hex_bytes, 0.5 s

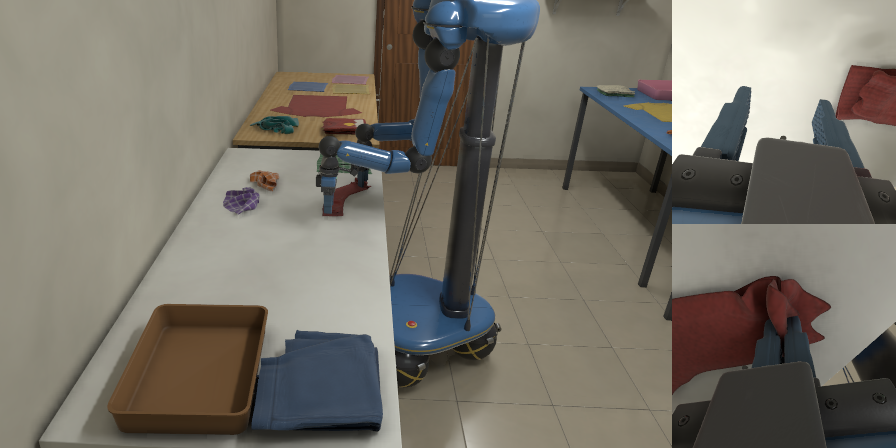R 129 935 2216, 0 100 0, 77 0 64, 8. L -11 868 1848, 0 100 0, 7 0 100, 60. Base. Camera 950, 1 45 89, 100 -2 0

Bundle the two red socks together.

7FE7E180080A8037FFF8280C7F78018008008005CA800800800
